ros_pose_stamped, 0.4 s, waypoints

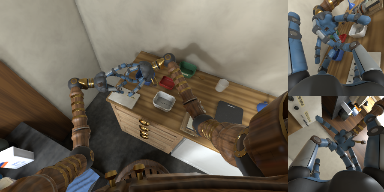R 668 -34 201, -2 93 -38, -1 38 93, 1, tips 0 -10 162, 116 0 177, 0 11 162, -116 0 177. L 668 -13 198, 2 -99 -17, -100 -2 0, 15, tips 0 18 178, 131 0 169, 0 -17 179, -132 0 169. Base. Head -13 58. Camera 104 -16 910, 51 -12 -85, -22 -98 0
right_pose: {position: {x: 0.6684, y: -0.0338, z: 0.2006}, orientation: {x: 0.007, y: -0.829, z: -0.559, w: 0.005}}
right_gripper: {position: 0.0009}
right_thumb: {thumb_x: 0.0000, thumb_y: -0.0098, thumb_z: 0.1624}
right_index: {index_x: 0.1157, index_y: 0.0000, index_z: 0.1770}
right_middle: {middle_x: -0.0001, middle_y: 0.0107, middle_z: 0.1622}
right_ring: {ring_x: -0.1158, ring_y: 0.0000, ring_z: 0.1771}
left_pose: {position: {x: 0.6680, y: -0.0129, z: 0.1976}, orientation: {x: 0.546, y: -0.534, z: 0.462, w: 0.451}}
left_gripper: {position: 0.0148}
left_thumb: {thumb_x: 0.0000, thumb_y: 0.0176, thumb_z: 0.1782}
left_index: {index_x: 0.1314, index_y: 0.0000, index_z: 0.1688}
left_middle: {middle_x: 0.0005, middle_y: -0.0169, middle_z: 0.1787}
left_ring: {ring_x: -0.1315, ring_y: 0.0000, ring_z: 0.1687}
base: {forward: 0.0000, left: 0.0000, turn_left: 0.000}
head: {pan: -0.222, tilt: 1.020}

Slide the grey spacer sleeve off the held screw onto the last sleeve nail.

right_pose: {position: {x: 0.6691, y: -0.0333, z: 0.1999}, orientation: {x: 0.007, y: -0.829, z: -0.559, w: 0.005}}
right_gripper: {position: 0.0000}
right_thumb: {thumb_x: 0.0000, thumb_y: -0.0055, thumb_z: 0.1590}
right_index: {index_x: 0.1159, index_y: 0.0000, index_z: 0.1770}
right_middle: {middle_x: -0.0002, middle_y: 0.0040, middle_z: 0.1577}
right_ring: {ring_x: -0.1160, ring_y: 0.0000, ring_z: 0.1767}
left_pose: {position: {x: 0.6680, y: -0.0129, z: 0.1956}, orientation: {x: 0.547, y: -0.533, z: 0.462, w: 0.451}}
left_gripper: {position: 0.0153}
left_thumb: {thumb_x: 0.0000, thumb_y: 0.0176, thumb_z: 0.1792}
left_index: {index_x: 0.1450, index_y: 0.0000, index_z: 0.1584}
left_middle: {middle_x: 0.0005, middle_y: -0.0173, middle_z: 0.1788}
left_ring: {ring_x: -0.1451, ring_y: 0.0000, ring_z: 0.1584}
base: {forward: 0.0004, left: -0.0001, turn_left: 0.000}
head: {pan: -0.221, tilt: 1.020}
